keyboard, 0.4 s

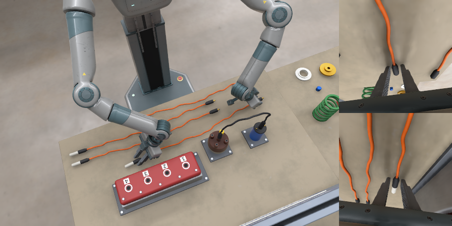R -236 1243 362, -52 81 -26, 45 0 -89, 31. L 385 1243 674, 51 82 26, -44 0 90, 31. Base. Camera 1260, -6 90 44, 100 7 0

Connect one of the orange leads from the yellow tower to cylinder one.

R> s1 x31 L> x31
